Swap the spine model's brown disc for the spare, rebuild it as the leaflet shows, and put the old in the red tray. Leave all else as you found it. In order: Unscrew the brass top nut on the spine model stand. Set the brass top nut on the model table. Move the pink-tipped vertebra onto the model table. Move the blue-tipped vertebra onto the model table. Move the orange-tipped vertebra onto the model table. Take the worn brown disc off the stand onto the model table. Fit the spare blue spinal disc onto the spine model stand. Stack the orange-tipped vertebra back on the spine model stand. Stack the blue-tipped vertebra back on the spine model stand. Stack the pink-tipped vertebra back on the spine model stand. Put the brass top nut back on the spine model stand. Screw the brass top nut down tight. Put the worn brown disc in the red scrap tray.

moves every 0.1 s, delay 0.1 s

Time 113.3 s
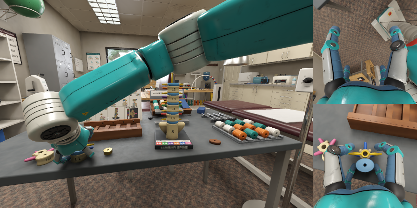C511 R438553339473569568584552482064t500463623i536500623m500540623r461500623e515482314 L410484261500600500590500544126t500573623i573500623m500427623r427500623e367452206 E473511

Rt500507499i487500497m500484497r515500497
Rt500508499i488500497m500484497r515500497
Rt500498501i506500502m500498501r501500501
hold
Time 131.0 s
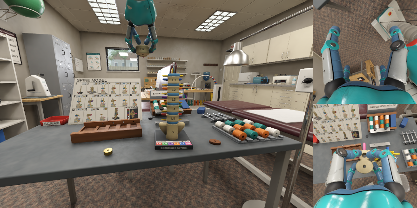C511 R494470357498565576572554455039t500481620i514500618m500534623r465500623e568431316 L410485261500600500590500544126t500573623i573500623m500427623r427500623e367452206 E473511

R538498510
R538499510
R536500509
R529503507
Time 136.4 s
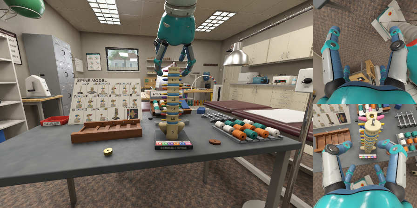C511 R508492338500575566570547447077t500455623i545500623m500545623r455500623e573436318 L410485261500600500590500544126t500573623i573500623m500427623r427500623e367452206 E473511

R461535504482500500500
R461534504483500501500
R461534504483499501500
R461535504483499500500
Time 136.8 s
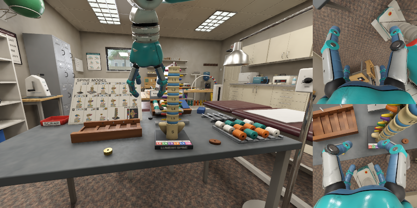C511 R491508339501590545570531436077t500455623i545500623m500545623r455500623e558446324 L410485261500600500590500544126t500573623i573500623m500427623r427500623e367452206 E473511

R462535504484500500500
R462535504484500500500
R462535504484500501500
R462536504484500501500
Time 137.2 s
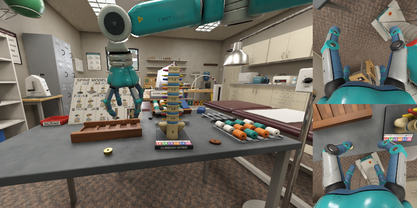C511 R474525341501598520571514431077t500455623i545500623m500545623r455500623e541461325 L410485261500600500590500544126t500573623i573500623m500427623r427500623e367452206 E473511

R468536504486500501500
R476538503490500500500
R486534502494500500500
R493527500
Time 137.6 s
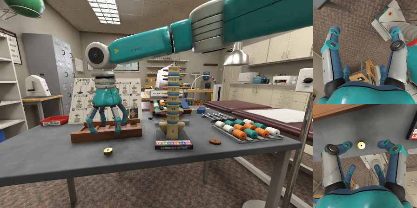C511 R461541342501600501571500429077t500455623i545500623m500545623r455500623e528476322 L410485261500600500590500544126t500573623i573500623m500427623r427500623e367452206 E473511

R498515500
R500505500
hold
hold
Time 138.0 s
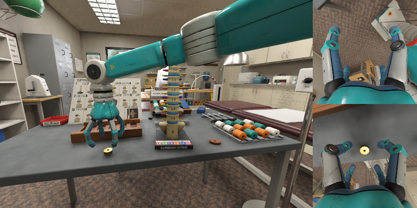C511 R460548342500600500571500429077t500455623i545500623m500545623r455500623e527478321 L410485261500600500590500544126t500573623i573500623m500427623r427500623e367452206 E473511

R500505499t500504500i496500500m500496500r504500500
R500511499499500501500t500512500i488500500m500488500r512500500
R500517498t500512500i488500500m500488500r512500500
R500518498t500501500i498500500m500498500r502500500
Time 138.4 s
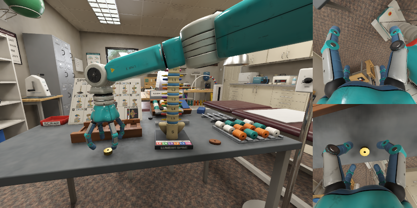C511 R460552342499600499571500429059t500464623i537500623m500537623r463500623e526481321 L410485261500600500590500544126t500573623i573500623m500427623r427500623e367452206 E473511

R500516498t500505498i492500498m500492498r508500498
R500509500t500501500i499500500m500498500r501500500
R501504499t500506499i493500499m500493499r507500499
Rt500508499i490500498m500490498r510500498
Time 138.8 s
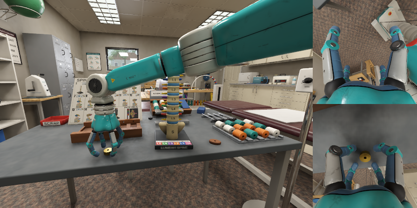C511 R460558342500600499571500429053t500467623i533500622m500533623r467500623e526485320 L410485261500600500590500544126t500573623i573500623m500427623r427500623e367452206 E473511

Rt500501500i499500500m500498500r501500500
Rt500503500i495500499m500494499r506500499
Rt500501501i499500501m500499501r501500501
Rt500503501i498500501m500498501r503500501
Rt500503500i498500501m500498501r502500501
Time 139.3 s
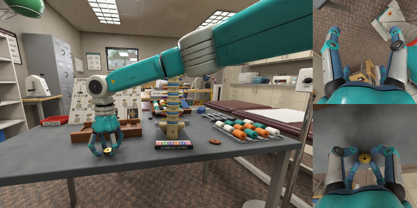C511 R460558342500600499571500429039t500473623i526500623m500526623r474500623e526484320 L410485261500600500590500544126t500573623i573500623m500427623r427500623e367452206 E473511

Rt500504500i497500501m500497501r503500501
Rt500504500i496500500m500496500r504500500
Rt500504500i496500500m500495500r505500500
Rt500504500i496500500m500495500r505500500
Rt500504500i496500500m500495500r505500500
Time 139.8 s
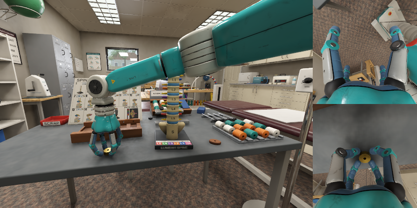C511 R460558342500600499571500429030t500478623i522500623m500521623r478500623e526484320 L410485261500600500590500544126t500573623i573500623m500427623r427500623e367452206 E473511

Rt500504500i496500500m500495500r505500500
Rt500504500i496500500m500495500r505500500
Rt500499500i496500500m500500499r500500499
Rt500503498i495500498m500493497r506500497
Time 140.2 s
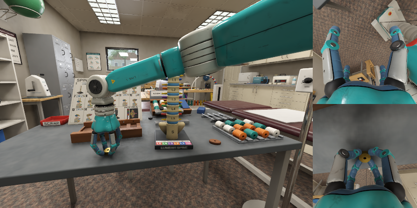C511 R460558342500600499571500429025t500480623i519500624m500519624r481500624e526484320 L410485261500600500590500544126t500573623i573500623m500427623r427500623e367452206 E473511

Rt500510495i486500493m500484492r515500492
Rt500514493i481500489m500479489r521500489
R500497499t500511495i485500492m500484492r517500492
R500490499500498500500i486500493
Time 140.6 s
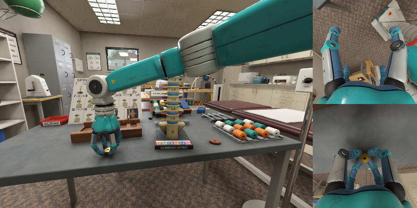C511 R460558342500600499571500429022t500482622i518500622m500517623r482500623e526484320 L410485261500600500590500544126t500573623i573500623m500427623r427500623e367452206 E473511

R500479500500493500500
R501465500501481500500
R502454500501468500500
R506449501500461500500
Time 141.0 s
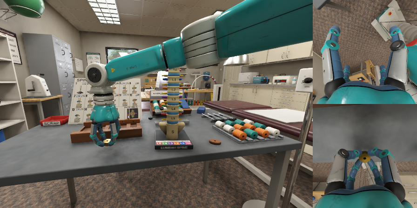C511 R460544342500600500588500452022t500482622i518500622m500517623r482500623e528477322 L410485261500600500590500544126t500573623i573500623m500427623r427500623e367452206 E473511

R510448503500459500500t500511495i485500492m500483491
R514448505500459500500t500512494i483500491m500481490r519500490
R517447505500458500500t500514493i480500489m500479488r521500488
R519448505500458500500m500478488r522500488
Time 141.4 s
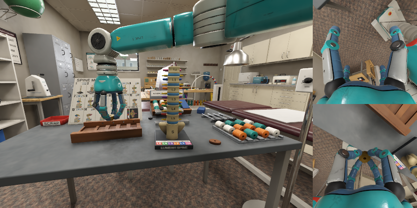C511 R465522344499600500599501512022t500482622i518500622m500517623r483500623e535465324 L410485261500600500590500544126t500573623i573500623m500427623r427500623e367452206 E473511

R519449506500459500500
R519449506500459500500t500514493
R519450505500459499500
R519449505501458499500
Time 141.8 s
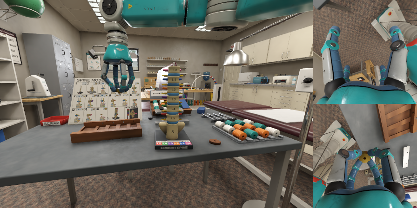C511 R474501346500600500574501567021t500482622i518500622m500517623r483500622e541456324 L410485261500600500590500544126t500573623i573500623m500427623r427500623e367452206 E473511

R519449505500458500500
R521451506500458500500
R524455508500457500500e512479495
R530465509500457500500e519479496
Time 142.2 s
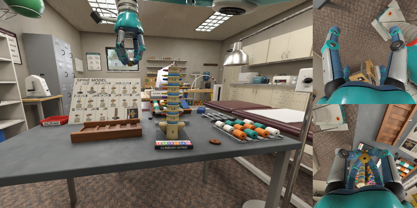C511 R484478350499600499511501599021t500482622i518500622m500517623r483500622e547447323 L410485261500600500590500544126t500573623i573500623m500427623r427500623e367452206 E473511

R536475510500458500500e527482497
R538487512501462500500e531490500
R539494512501465500500e532498503
R539499512500468499500e531503503
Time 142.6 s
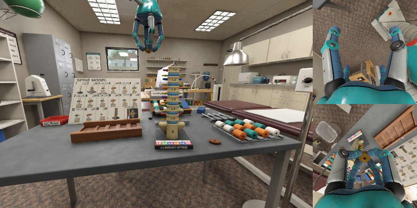C511 R499474354499600500463500593021t500482622i518500622m500517623r483500622e560442322 L410484261500600500590500544126t500573623i573500623m500427623r427500623e367452206 E473511

R539501512500469499500
R537501511500470500500
R533502510500472500500i479499488
R522506506500482500500
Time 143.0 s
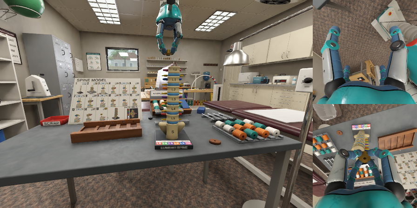C511 R516475360499600500424500565021t500482622i518500622m500517623r483500623e572445323 L410484261500600500590500544126t500573623i573500623m500427623r427500623e367452206 E473511

R510509502500492499500
R502506500
R500501500500499500500t500510496i486499493m499485493r515499493
Ri486499493r515499493
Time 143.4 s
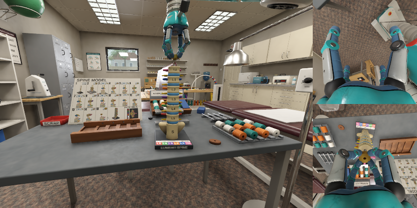C511 R517478360500600500421500562022t500482623i518500622m500517623r483500623e575447323 L410485261500600500590500544126t500573623i573500623m500427623r427500623e367452206 E473511

Ri486499493r515499493
R500499498t500510495i486499493m499484492r516499493
R500502499
R499504499
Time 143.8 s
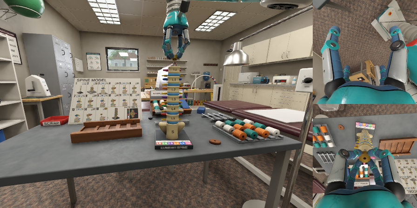C511 R517479360500600500421500562022t500482623i518500622m500517623r482500623e575447324 L410485261500600500590500544126t500573623i573500623m500427623r427500623e367452206 E473511

R499505499
R500504499
R501502499
hold
